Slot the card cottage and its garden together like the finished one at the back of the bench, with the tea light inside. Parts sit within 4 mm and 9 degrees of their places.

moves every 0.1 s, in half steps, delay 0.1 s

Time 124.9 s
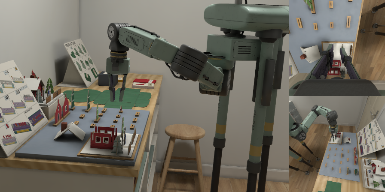C512 R476584631500600500600500493020e535539564

R447504589e420486559
R448510590e422490563
R448514590e425496566
R448524587e429504567
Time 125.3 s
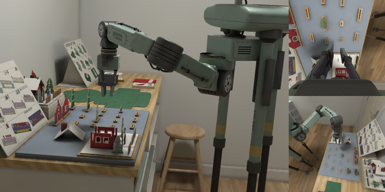C512 R465585650500600500600500494020e517536577

R453534580e437510565
R461550566e449520550
R470562549e462528535
R484558524e479528515
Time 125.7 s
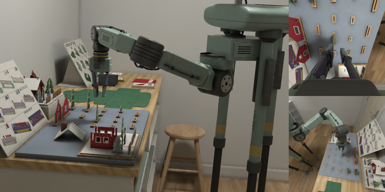C512 R456592667500600500600500493020e504538591

R496542507e492522500
R501522499e499510496
hold
R500502500
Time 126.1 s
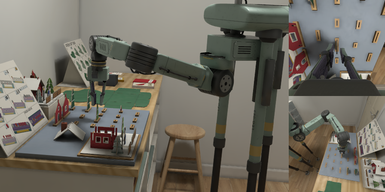C512 R454601670500600500600500494020e500542592

hold
R500500500500500500480
hold
hold
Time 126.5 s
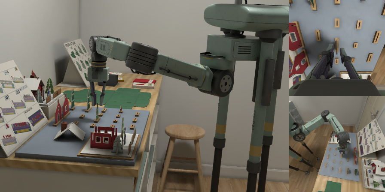C512 R454601670500600500600500494016e501542592

hold
hold
hold
hold
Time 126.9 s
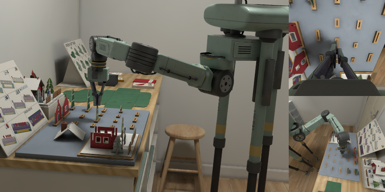C512 R454601670500600500600500494003e501542592

hold
R500482500
R501466496500496500500
R511458480500484500500
R520462463500470500500
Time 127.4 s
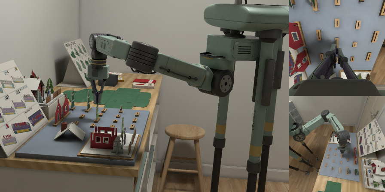C512 R454597670500600500600500494003e501541592

R523468455500464500500e540470466
R526474455500462497500e540476466
R526476455500462497500e531502463
R524480454499462499500e527514462
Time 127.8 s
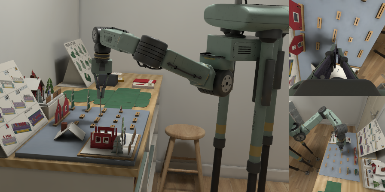C512 R459590661499600500598501518003e509535586

R524482454500460500500e534502464
R526482455500460500500e541488468
R526480455499462499500e544482471
R524482454499462499500e545482472
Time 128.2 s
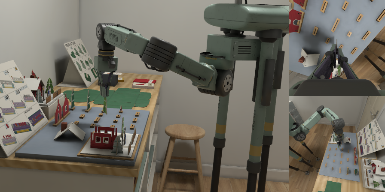C512 R464586652499600500589500546003e516536578

R524482454499462499500e547482474
R524482456501462499500e548484475
R524484456500462500500e544494473
R524486454500462500500e536516471
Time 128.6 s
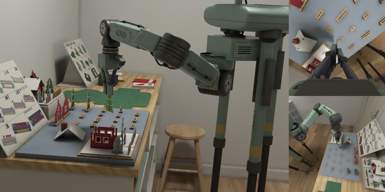C512 R469582642500600500573500569003e526532572

R524484454499464499500e536514473
R524484454500462497500
R526484455499462499500
R524486454500462500500
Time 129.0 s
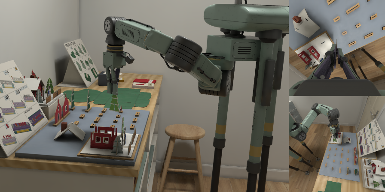C512 R474579632500600500551500586003e535534566

R524486454500462500500
R524488456500462500500e552484488
R524490456499462499500e554484489
R523496458499464499500e550488491
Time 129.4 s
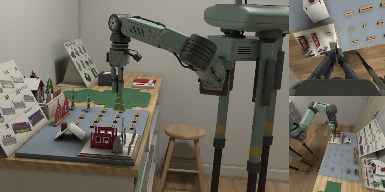C512 R480576622499600500525500597003e546531563

R516512470500476500500
R507524485500488500500
R503520494
hold
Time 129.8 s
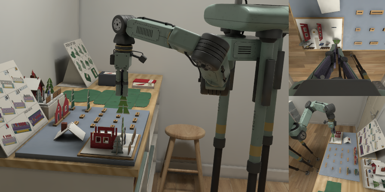C512 R483578616500600500507500600002e553531561

hold
R500510503
R499524504
R499544501497498500500
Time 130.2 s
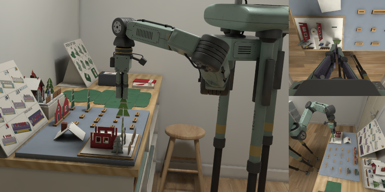C512 R483580616500600500507500600002e553532560

R500554500e497516494
R500546500500500500500e500514494
R500526500
R500510500
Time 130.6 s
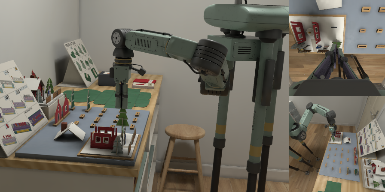C512 R483590616500600499506501600002e552535559

hold
hold
R500528500
R500552500
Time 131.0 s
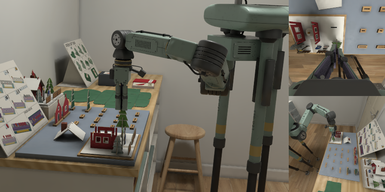C512 R483591616500600499506501600002e552536559

R500544500
hold
hold
R500500500500500500510
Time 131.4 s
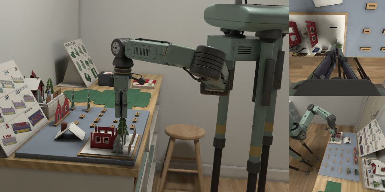C512 R483598616500600499506501600002e552539558

R500500500500500500508
hold
hold
hold
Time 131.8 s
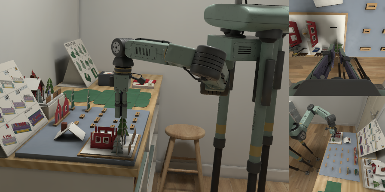C512 R483597616500600499506501600014e552539558

hold
R500484500500500500506
R497466506500502500500e499480507
R481452527500512500500e472474517
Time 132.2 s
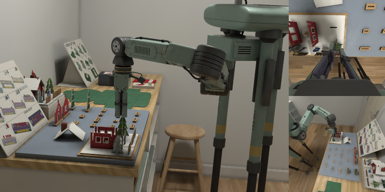C512 R483595616500600499506501600016e552539558

R466452551500524500500e442476526
R453466569500534500500e419484535
R447484577500538500500e412492539
R446492582500538500500e409498545
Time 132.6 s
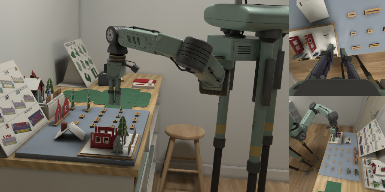C512 R475587628500600499525501597020e541534563

R446494582500538500500e411502549
R446494579501538501500e419502552
R444496580501540501500
R444496580501538501500
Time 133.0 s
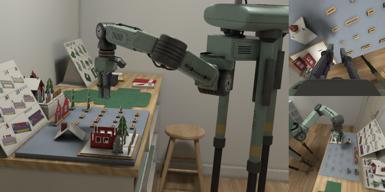C512 R464586645500600499551501586020e522534574

R446494582501538501500
R446494582501540501500e432508570
R446494579501538501500e440502573
R444494580500538503500e443504579
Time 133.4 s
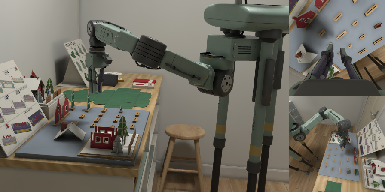C512 R452584662500600500573500568020e506536588

R443496582500540503500e446508582
R446496579501538501500e450512583
R444494580501538501500e455510589
R446494582501538501500e461512592
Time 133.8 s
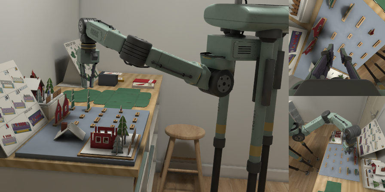C512 R441583679500600500589500545020e495537605

R444494583500540503500e465506602
R443494582500540503500
R444496577501538501500
R444508580501538501500
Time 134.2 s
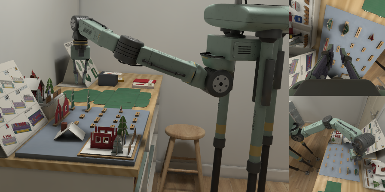C512 R429582696500600500598500518020e487539626

R446524576500536503500
R461558555500526503500e492530575
R477588531500516503500e491540528
R487602510e487548493
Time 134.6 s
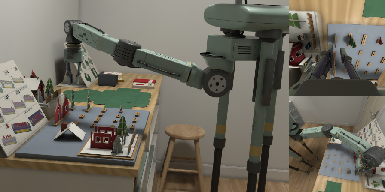C512 R420590710501600500600499495020e485545649

R494600503501502501500e489546480
R499576499
R501554499
R500524500
